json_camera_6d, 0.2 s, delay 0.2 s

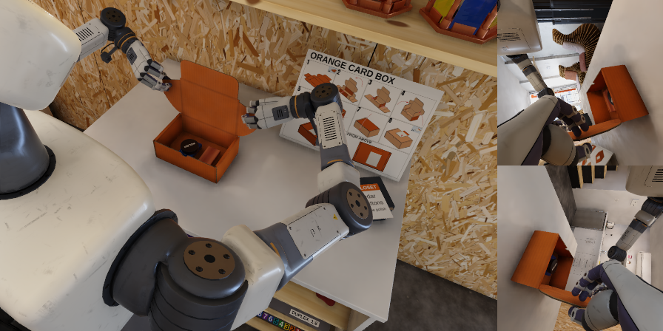R 13 -139 956, -51 -17 84, -82 38 -42, 15, tips 15 32 125, 24 62 126, 6 62 125, -10 40 66, -22 40 59. L -252 -252 1021, 76 37 54, -8 -76 64, 16, tips 15 -30 125, 24 -61 125, 6 -61 125, -10 -40 66, -22 -39 59. Base. Camera 823, 8 -64 -77
{"right": {"position": [0.013, -0.139, 0.956], "rotation": [0.248, 0.908, 0.337, -0.822, 0.381, -0.423], "gripper": 0.015, "thumb": [0.015, 0.032, 0.125], "index": [0.024, 0.062, 0.126], "middle": [0.006, 0.062, 0.125], "ring": [-0.010, 0.040, 0.066], "little": [-0.022, 0.040, 0.059]}, "left": {"position": [-0.252, -0.252, 1.021], "rotation": [-0.646, 0.529, 0.551, -0.080, -0.764, 0.641], "gripper": 0.016, "thumb": [0.015, -0.030, 0.125], "index": [0.024, -0.061, 0.125], "middle": [0.006, -0.061, 0.125], "ring": [-0.010, -0.040, 0.066], "little": [-0.022, -0.039, 0.059]}, "base": [0.000, 0.000, 0.000]}

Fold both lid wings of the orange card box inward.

{"right": {"position": [0.013, -0.138, 0.955], "rotation": [0.254, 0.909, 0.331, -0.822, 0.383, -0.422], "gripper": 0.000, "thumb": [0.015, 0.040, 0.125], "index": [0.024, 0.052, 0.126], "middle": [0.006, 0.053, 0.126], "ring": [-0.010, 0.040, 0.066], "little": [-0.021, 0.040, 0.059]}, "left": {"position": [-0.252, -0.252, 1.020], "rotation": [-0.648, 0.527, 0.551, -0.079, -0.765, 0.639], "gripper": 0.003, "thumb": [0.015, -0.038, 0.125], "index": [0.024, -0.051, 0.126], "middle": [0.006, -0.058, 0.126], "ring": [-0.010, -0.040, 0.066], "little": [-0.021, -0.039, 0.059]}, "base": [0.000, 0.000, 0.000]}
